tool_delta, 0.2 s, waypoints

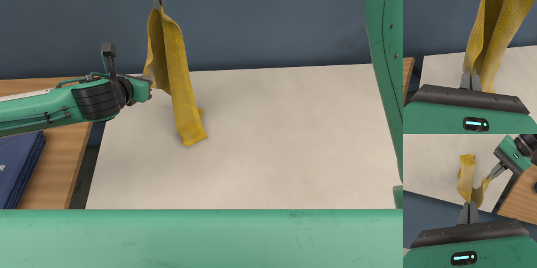R -100 221 513, 1 100 5, -86 4 -51, 3. L -164 398 446, 22 49 85, 96 4 -27, 3. Base. Head 0 57. Camera 665, 0 84 54, 100 0 0

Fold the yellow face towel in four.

R503486492502498490502 L514500494489494507498 B500500500
